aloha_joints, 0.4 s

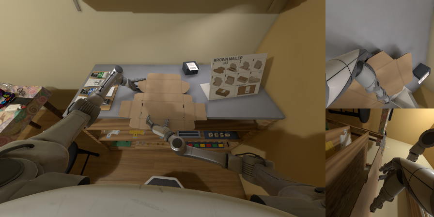R joints 24 26 -77 94 -65 -32 30, 517 71 842, 94 9 -33, -5 99 12, 104, tips 9 -10 133, 25 111 135, 6 112 136, -11 113 131. L joints 46 28 -19 50 86 -66 94, 806 209 900, 25 -97 -4, -21 -9 97, 104, tips 9 10 133, 25 -112 135, 6 -112 136, -11 -113 131. Torso joints 801. Base. Head 5 53. Camera 130 7 1491, 60 5 -80, 9 -100 0
[0.800, 0.497, -0.333, 0.866, 1.500, -1.147, 1.642, 1.00, 0.009, 0.010, 0.133, 0.025, -0.112, 0.135, 0.006, -0.112, 0.136, -0.011, -0.113, 0.131, 0.417, 0.460, -1.343, 1.639, -1.140, -0.562, 0.527, 1.00, 0.009, -0.010, 0.133, 0.025, 0.111, 0.135, 0.006, 0.112, 0.136, -0.011, 0.113, 0.131, 0.801, 0.000, 0.000, 0.000, 0.089, 0.921]

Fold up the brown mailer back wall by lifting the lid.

[0.799, 0.499, -0.334, 0.870, 1.499, -1.148, 1.645, 1.00, 0.009, 0.010, 0.133, 0.025, -0.112, 0.135, 0.006, -0.112, 0.135, -0.011, -0.113, 0.131, 0.492, 0.446, -1.310, 1.571, -1.097, -0.510, 0.557, 1.00, 0.009, -0.010, 0.133, 0.025, 0.112, 0.135, 0.006, 0.112, 0.136, -0.011, 0.113, 0.131, 0.800, 0.000, 0.000, 0.000, 0.091, 0.920]
